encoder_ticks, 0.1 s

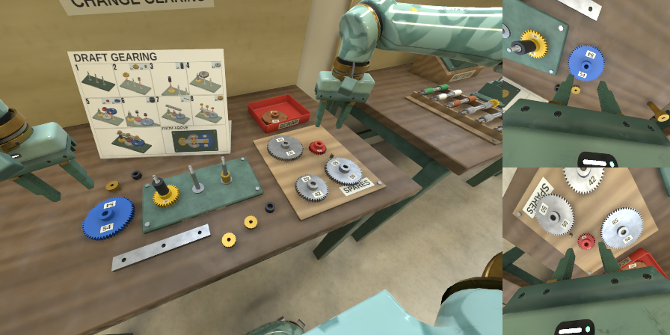R joints 139 62 -118 100 -110 107 -151, 529 -367 129, 0 0 -100, 48 88 0, 45. L joints 130 48 -107 106 -108 104 -146, 525 231 126, 0 0 -100, -18 98 0, 45. Torso joints 174. Base. Camera 218 -27 412, 62 -23 -75, -35 -94 0
3628,2753,704,3185,798,3266,327,45,3531,2589,830,3255,824,3234,381,45,174,0,0,2048

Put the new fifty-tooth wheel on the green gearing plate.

3686,2872,678,3307,748,3318,299,45,3529,2586,830,3248,823,3232,379,45,174,0,0,2048
